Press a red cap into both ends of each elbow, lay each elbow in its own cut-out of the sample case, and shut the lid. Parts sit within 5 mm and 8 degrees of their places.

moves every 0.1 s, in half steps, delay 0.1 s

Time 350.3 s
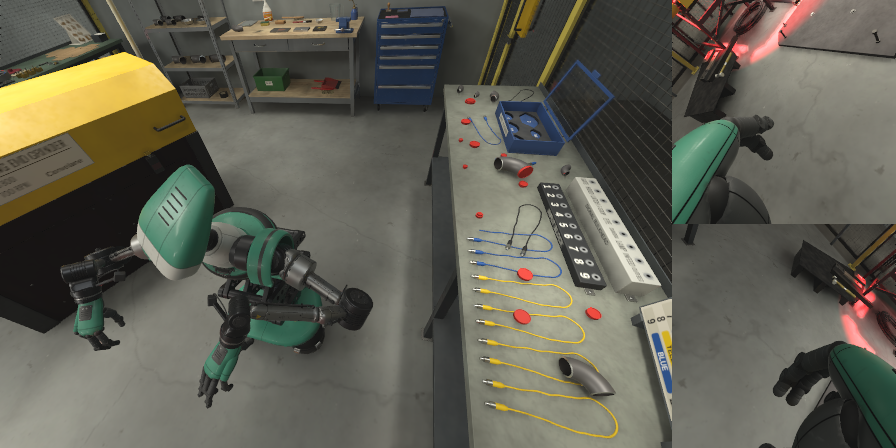C549 R318698322500600499512499401042t515518624i523575625m506575625r490540566l478539559e265702392 L415698296499600499560501580096t515537606i524372612m504397625r485370611l472430609e502692334

R502456500e507448519 L500458500e499454514
R500462502e507452521 L500462502e501456516
R500460500e507450517 L500458502e499456514
R500456500e507450513 L500456500e497456512
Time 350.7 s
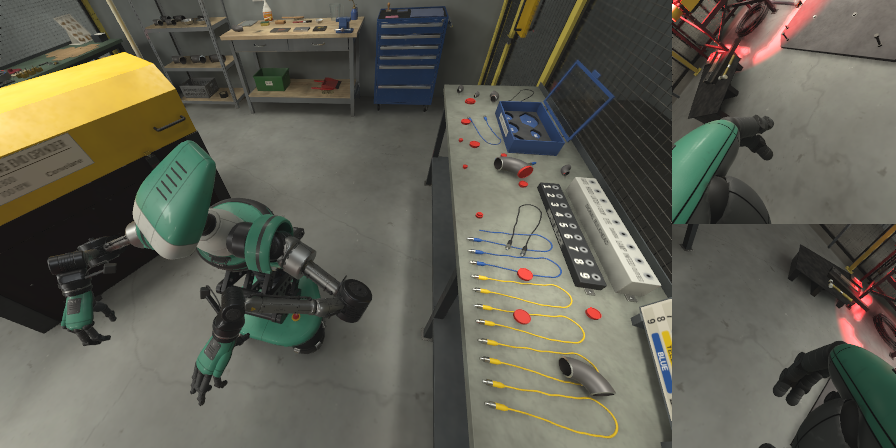C549 R318687322500600498512498401042t515518624i523575625m506575625r490540566l478539559e267687396 L415687296500600499560501580096t515537606i524372612m504397625r485370611l472430609e501680336

R500460500e507452513 L500460500e499456514
R500462500e507454515 L500462500e499458514
R500460500e507452513 L500460500e497458512
R500460500e507452513 L500460500e499456512
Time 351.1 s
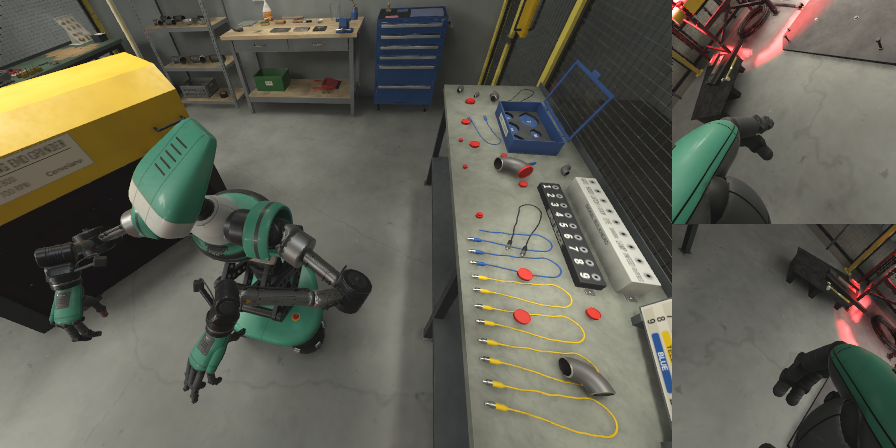C549 R318679322500600498512498401042t515518624i523575625m506575625r490540566l478539559e268680398 L415679296500600499560501580096t515537606i524372612m504397625r485370611l472430609e500673338

R500460500e507456511 L500460500e497458510
R500462500e507458509 L500462500e497460510
R500464500e507458509 L500466500e497462510
R500468500e507460511 L500468500e497464510
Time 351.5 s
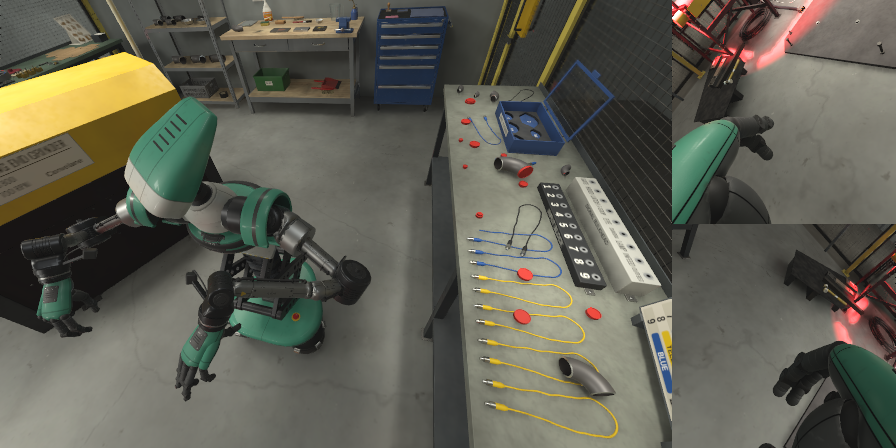C549 R318670322500600498512498401042t515518624i523575625m506575625r490540566l478539559e270668401 L415670296500600499560501580096t515537606i524372612m504397625r485370611l472430609e500662341

R500466500e507460509 L500464500e497462510
R500464500500500500500e508460507 L500464500e495462508
R500464500e508460507 L500464500e495464508
R500464500e508460505 L500464500502500500500e493464508
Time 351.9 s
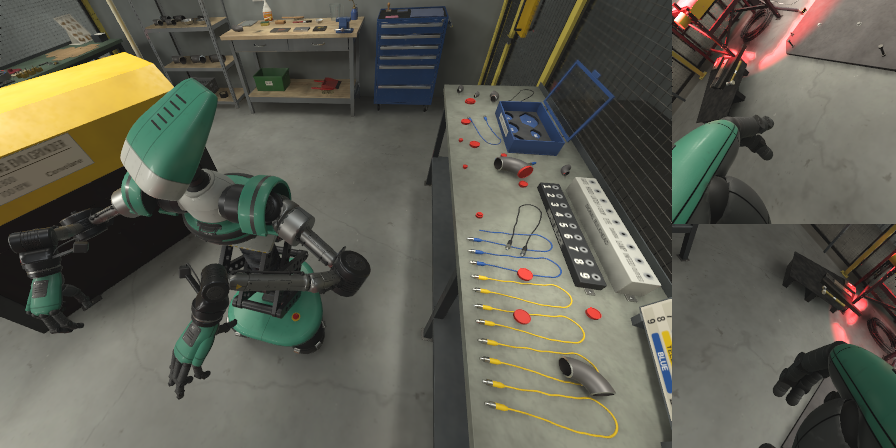C549 R318662321500600499512499401042t515518624i523575625m506575625r490540566l478539559e271660402 L415662296500600499560501580096t515537606i524372612m504397625r485370611l472430609e499654343

R500464500e508460505 L500464498e493464508
R500466500502500500500e508460505 L500464498e495464508
R500468498e508460507 L500468500e497464510
R500476498e507464511 L500476500e499466512
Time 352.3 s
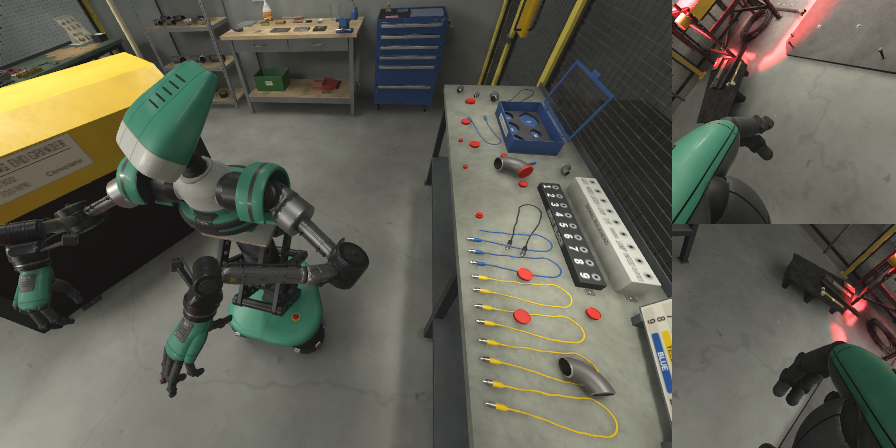C549 R318656321500600499512499401042t515518624i523575625m506575625r490540566l478539559e272653403 L415656296500600500560501580096t515537606i524372612m504397625r485370611l472430609e498649344

R500486500e505478508 L500488500e497480508
R500496500 L500498500500500498500
hold
hold
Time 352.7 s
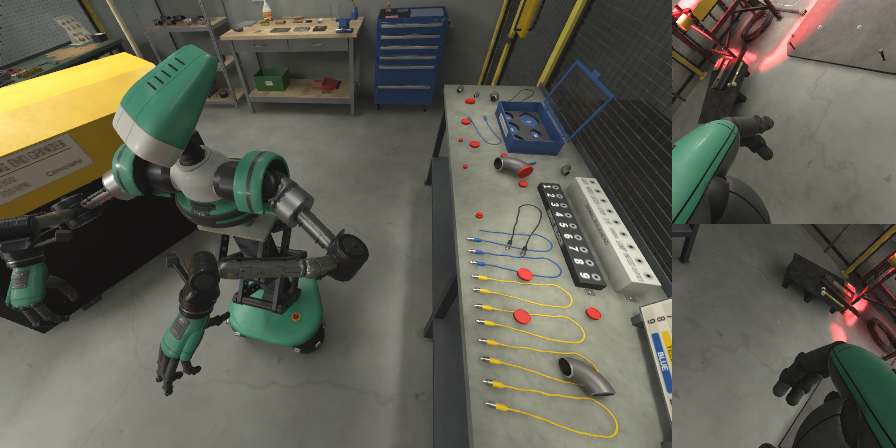C549 R318653321500600500512500401042t515518624i523575625m506575625r490540566l478539559e273649405 L415653296500600500560500580096t515537606i524372612m504397625r485370611l472430609e498645345

hold
hold
Li500499499
Lt501497503i499503502m500508500r500502501
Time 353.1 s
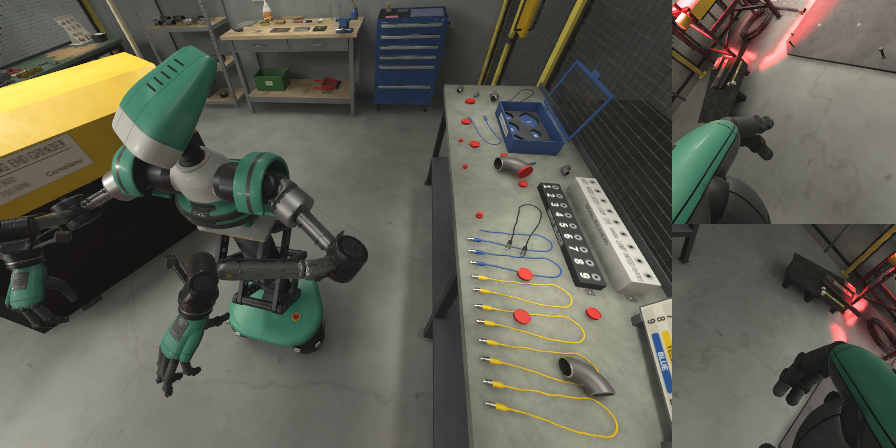C549 R318653321500600500512500401042t515518624i523575625m506575625r490540566l478539559e273649404 L415653296500600500560500580096t515537606i524372612m504397625r485370611l472430609e498645345

Lt501490509i496510506m500533492r500525509l501505499
Lt502484512i493516508m501553471r503572498l505522487
Lt499482511i493516507m502546456r505583467l507530469
Lt499486508m502524464r504556446l505523459
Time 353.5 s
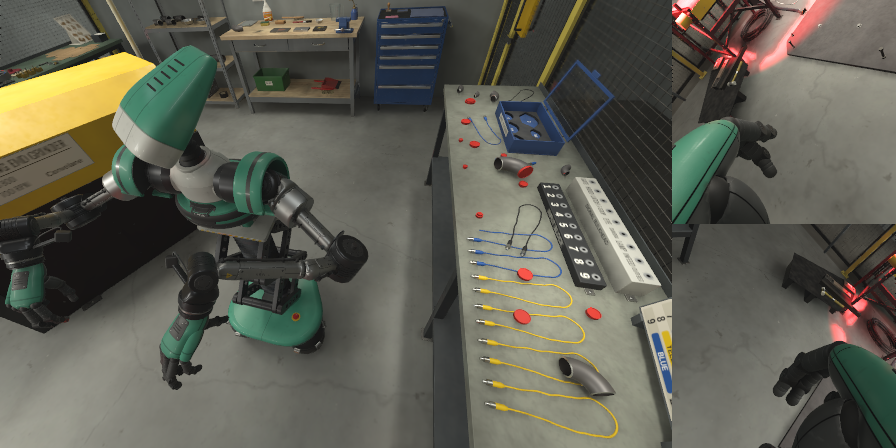C549 R318653321500600500512500401042t515518624i523575625m506575625r490540566l478539559e273649404 L414653296500600500560500580093t516524617i518389622m505443606r487424618l476446602e498644345

L500498500t500491504m501507482l501508466
Lt500496502i500498499m500502493l500500482
Lm500501494
Lr500500499
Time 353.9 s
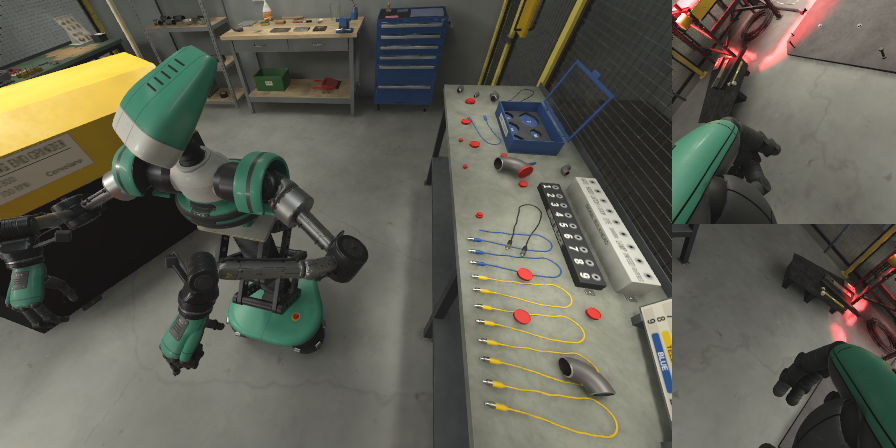C549 R318653321500600500512500401042t515518624i523575625m506575625r490540566l478539559e273649404 L415653296500600500560500580071t515513623i515398625m506457579r490460567l479461562e498644345

Lm500500498l500500498
R504498500 L502500500t500497501i500502500l500500499
R516498497500496500500 L510510497497498492500t500491501i500508500
R528498496500494500500 L522522494489494481500t500489501i500510500
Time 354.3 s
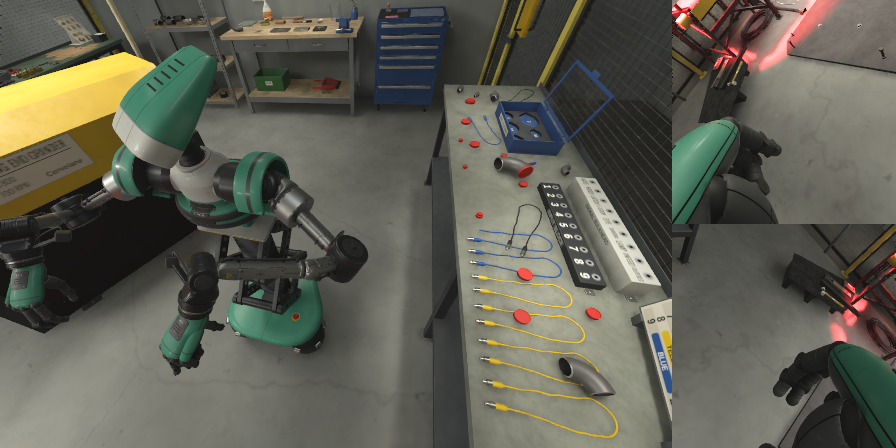C549 R318653321500600500512500401042t515518624i523575625m506575625r490540566l478539559e273649404 L415653296500600500560500580069t515512623i515400626m506457574r490460566l479461560e498644345

R532496494500494500500 L537540489482490469500t500488500
R530496494500494500500 L547554487477488458500t500488500i500508499
R518496497 L553560486473488452500t500487500i500511500
R506498500500498500500 L555560484471488450500t500486500i500512500
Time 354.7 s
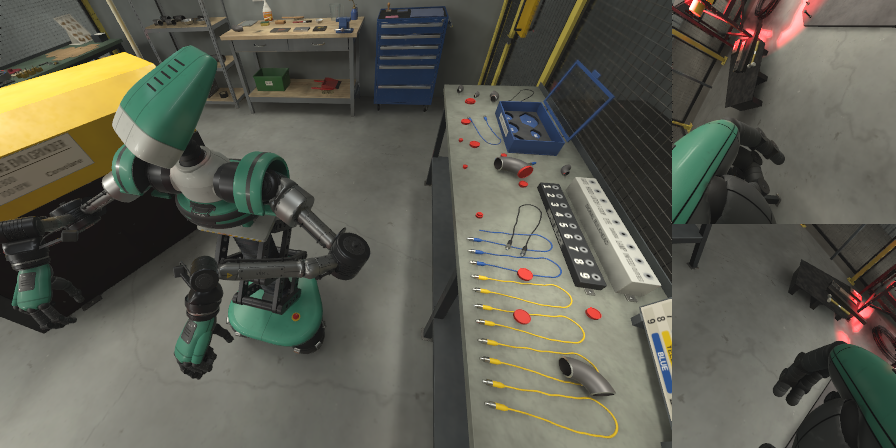C549 R325652320500600500517500401042t515518624i523575625m506575625r490540566l478539559e276650399 L424663292526596487554497584045t515495624i515413625m506457574r490460566l479461560e500644348

L555562482472488448500t500488500i500512500
L555566482472488448500t500490500i500505500
L555566482471488450500t500498500i500504500
L553562484473488454500t500498500
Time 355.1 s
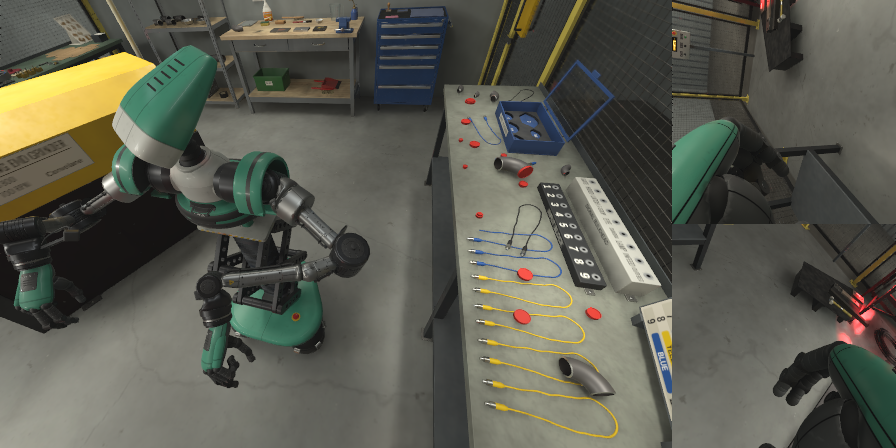C549 R325652320500600500517500401042t515518624i523575625m506575625r490540566l478539559e276650399 L436674288556578474546497589026t515482624i516425626m506457574r490460566l479461560e500647349

L541546489478492464500t500497499i500506499
L526530494486496475500t501482496i502520495m500500497r500500497l500500498
L512514497493498487500t500497500i500504500m500499500r500500499l500500499
Lt500503501i499494501m500500501r500500501
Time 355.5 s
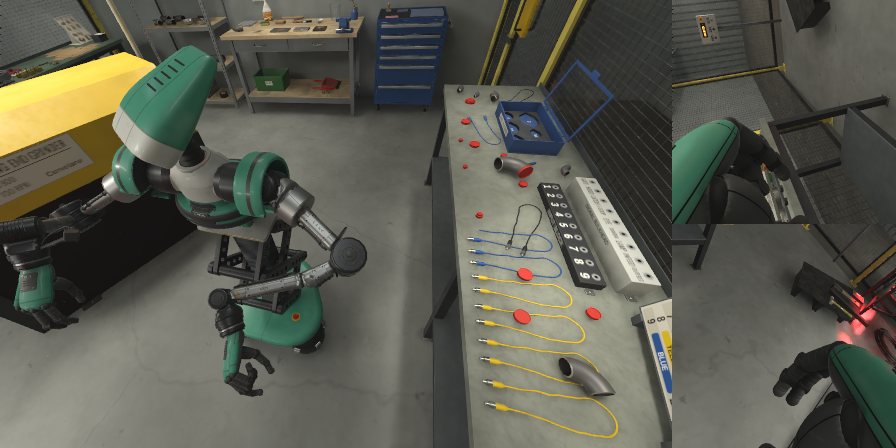C549 R325652320500600500517500402042t515518624i523575625m506575625r490540566l478539559e276650399 L445683285576556467540500592015t516476623i516434624m506457574r490460566l479461560e499651350

Ll500500501
Lr500500501
hold
B499503505
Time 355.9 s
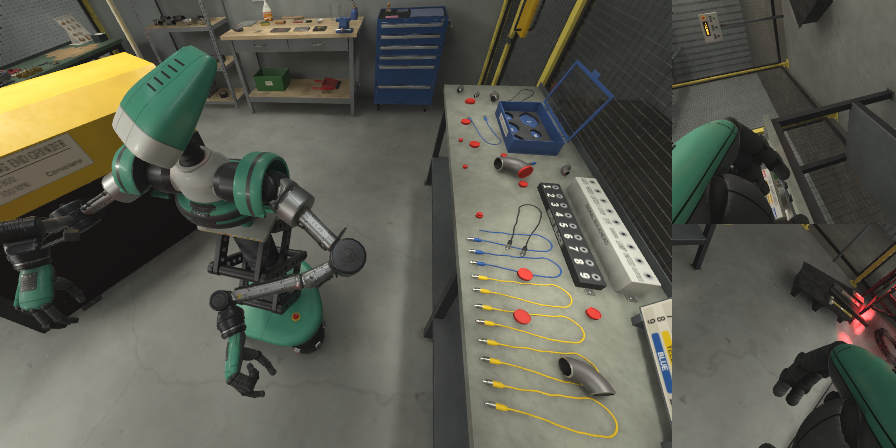C549 R325652320500600500517500401042t515518624i523575625m506575625r490540566l478539559e276650399 L446684285577555467540500592021t515478624i515428625m506457575r490460566l478461559e499651350

B496509512
B493515520
R508496501 B490520527
B487525535
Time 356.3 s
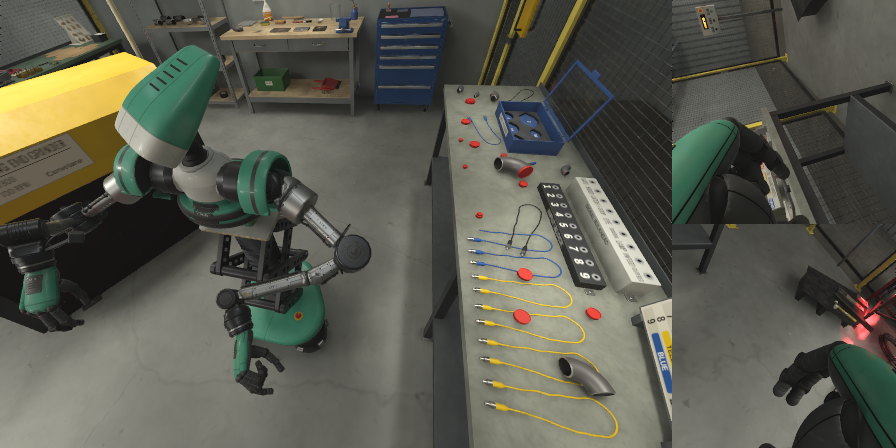C549 R331652318501600500521500402042t515518624i523575625m506575625r490540566l478539559e280650395 L453684287578555469537500593021t515479624i515428625m506457575r490460566l478461560e505651354

B484530542
B481535548
B479539554
L504500502 B478542559
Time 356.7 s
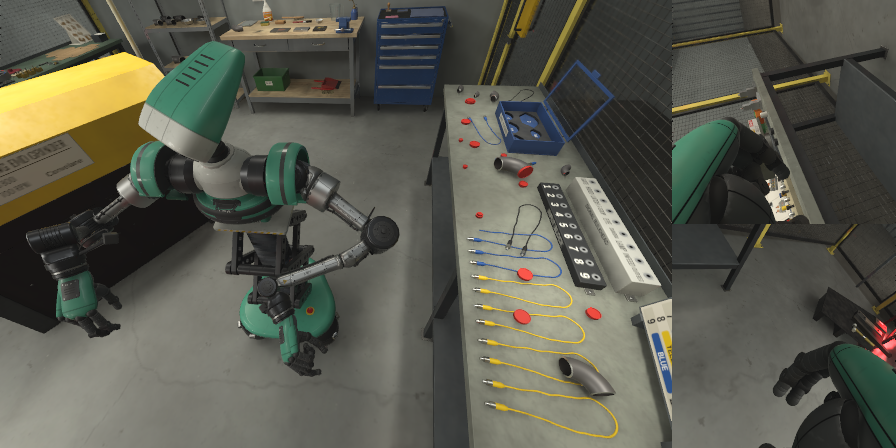C549 R358652314500600500532500405042t515518624i523575625m506575625r490540566l478539559e298650385 L483684298581555479525500597021t515479624i515428625m506457575r490460566l478461560e526651371

B476544562
B475546565
B474547567
B474548568
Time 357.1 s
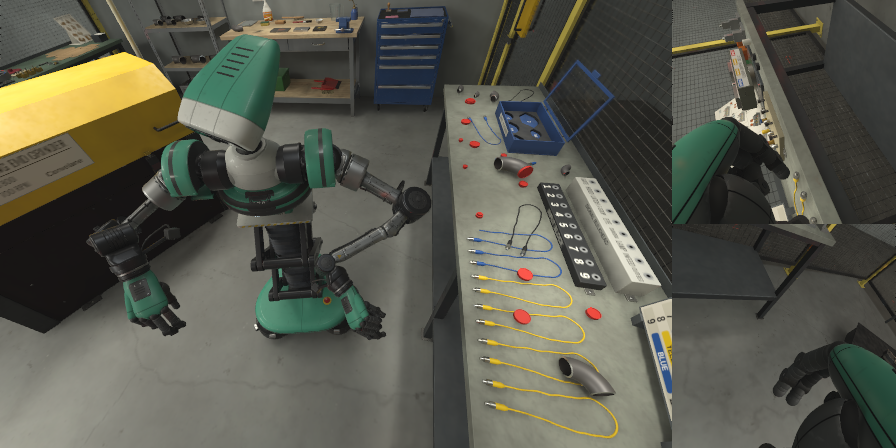C549 R399652315500600500549500413042t515518624i523575625m506575625r490540566l478539559e326650373 L524684322583555494507500600021t515479624i515428625m506457575r490460566l478461560e553651401

B473548567
B474547566
B475546564
B477543561
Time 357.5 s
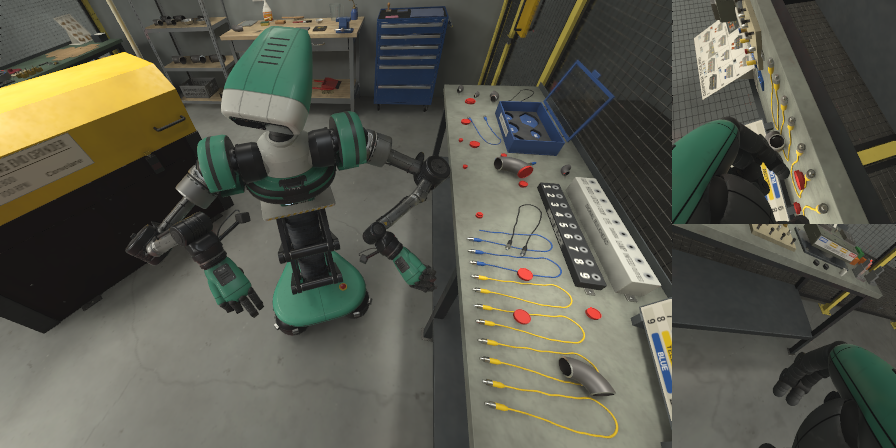C549 R448652326500600500567500426042t515518624i523575625m506575625r490540566l478539559e367650366 L568684361583555513485500599021t515479624i515428625m506457575r490460566l478461560e580651449

B478540557
B480537552
B483533546
B486528539
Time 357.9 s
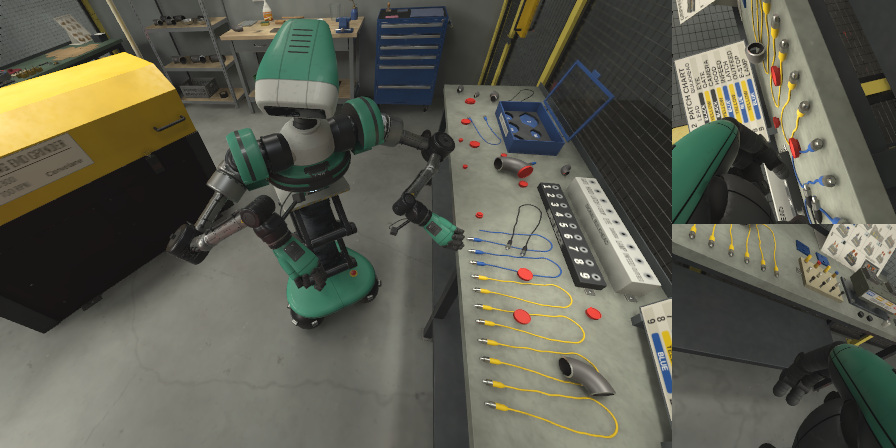C549 R477652339500600500577500437042t515518624i523575625m506575625r490540566l478539559e388650366 L591684391580555525470500596021t515479624i515428625m506457575r490460566l478461560e589651475

B488523532
B491518525
B494513517
B497507509
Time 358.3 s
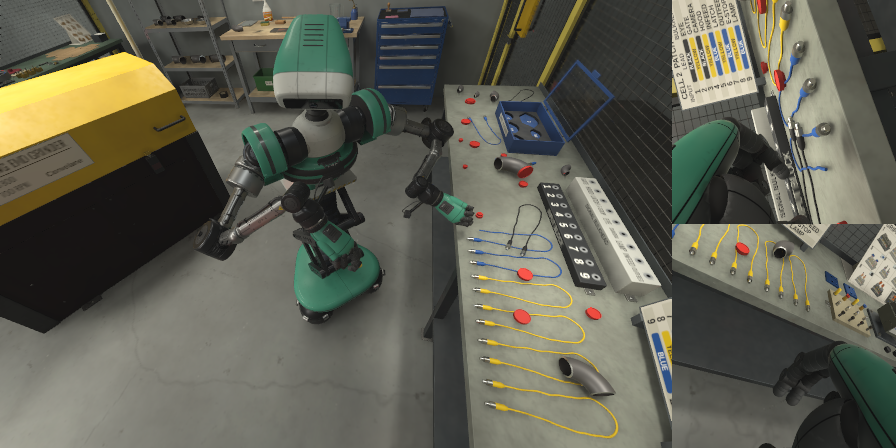C549 R498652351500600500584500445042t515518624i523575625m506575625r490540566l478539559e407650368 L605684415577555533460500592021t515479624i515428625m506457575r490460566l478461560e594651499

hold
hold
hold
hold
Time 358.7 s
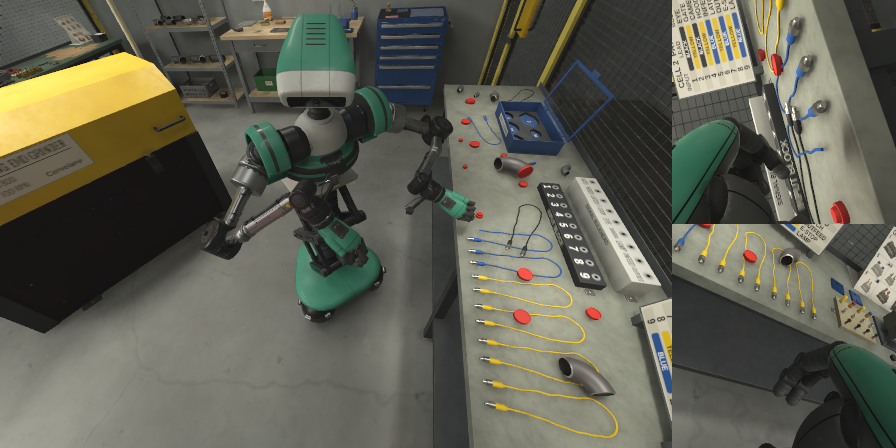C549 R499652352500600500584500446042t515518624i523575625m506575625r490540566l478539559e408650369 L606684417576555534459500591021t515479624i515428625m506457575r490460566l478461560e594651500

hold
L511510509
L523522514
L541536523
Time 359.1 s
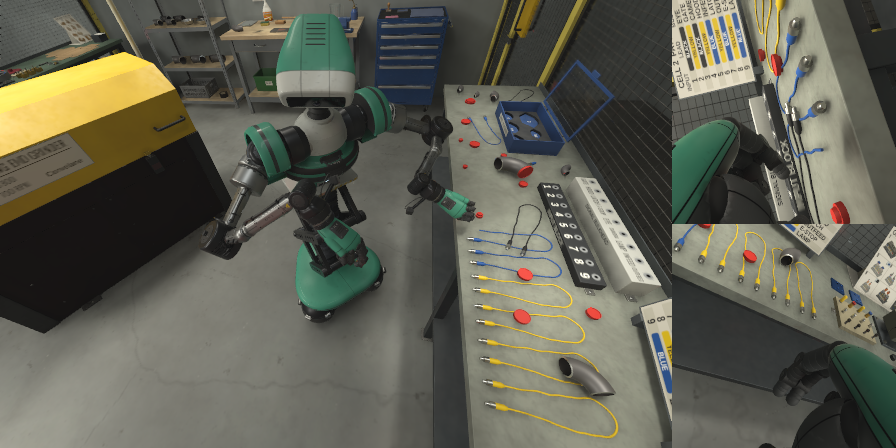C549 R499652352500600500584500446042t515518624i523575625m506575625r490540566l478539559e408650369 L607685418576555534459500591021t515479624i515428625m506457575r490460566l478461560e594651501

L552544532
L554546534
L550540530
L543532523
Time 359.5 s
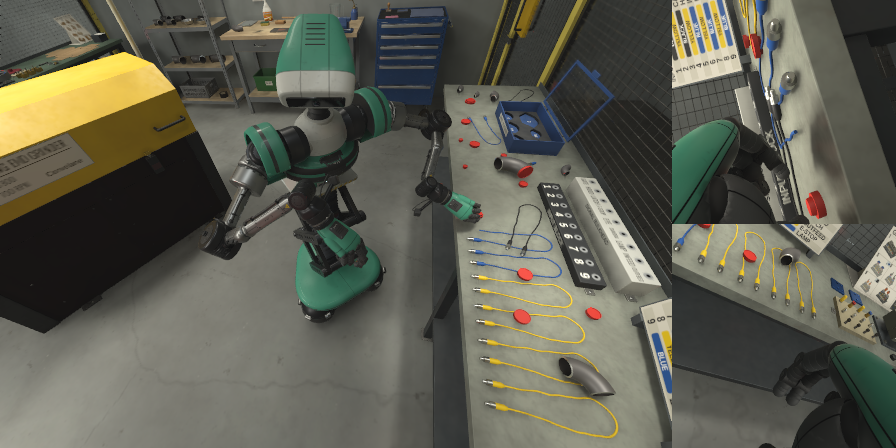C549 R499652352500600500584500446042t515518624i523575625m506575625r490540566l478539559e407650369 L617694423576555534459500591021t515479624i515428625m506457575r490460566l478461560e594647508

L533524516
L523516510
L516510507
hold
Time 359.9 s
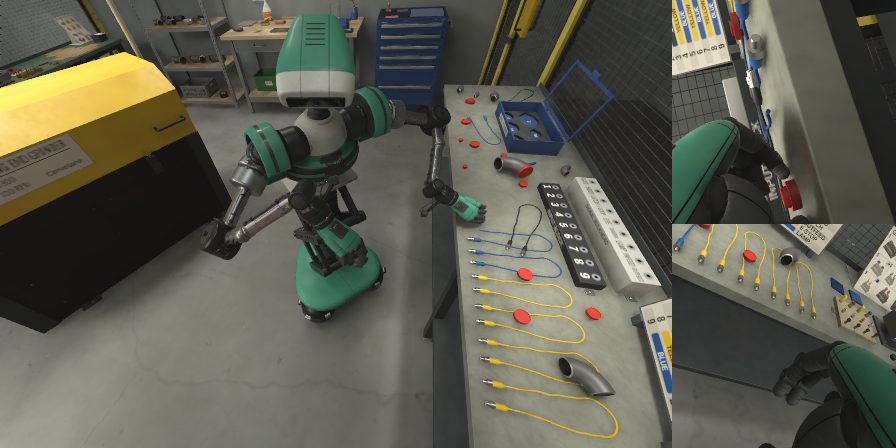C549 R499652352500600500584500446042t515518624i523575625m506575625r490540566l478539559e407650369 L625699427576555534459500591021t515479624i515428625m506457575r490460566l478461560e594645512

Lt501501500
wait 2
L500502502t502501501
hold
L500500500
Lt503501500
L500502500500500500500i500500501
